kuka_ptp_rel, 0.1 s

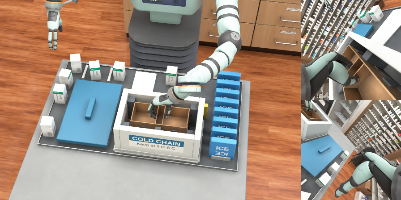R joints 6 101 19 123 111 -84 64, 412 -372 258, 0 0 -100, 100 0 0, 81, tips 13 -10 103, 18 89 104, 3 90 105. L joints 80 29 -49 50 122 -86 -39, 622 59 128, 13 0 -99, 0 100 0, 23, tips 12 -20 104, 18 -56 105, 3 -56 105. Torso joints 277. Base. Camera 1768 199 1579, -64 -10 -76, -15 99 0

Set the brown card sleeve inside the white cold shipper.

R: PTP_REL {A1 -0.03, A2 -0.05, A3 0.05, A4 0.00, A5 0.00, A6 -0.05, A7 0.00}
L: PTP_REL {A1 -0.65, A2 -0.36, A3 0.06, A4 -0.30, A5 -0.57, A6 0.59, A7 -0.75}
L: GRIP(8.5)
